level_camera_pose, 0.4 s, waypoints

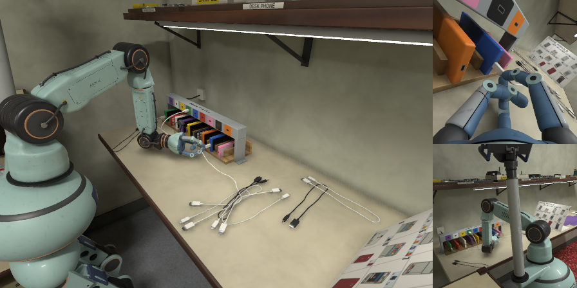R -54 486 906, 97 3 -24, -24 -7 -97, 10, tips 0 29 102, 5 1 141, -6 0 141. Base. Camera 536, 0 46 89, 100 -1 0
R487622476597503476476493403010t500500500i500500500m500500500 B500500500

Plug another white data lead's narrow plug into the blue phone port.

R487621477597503476477493403022i510508505m492508505
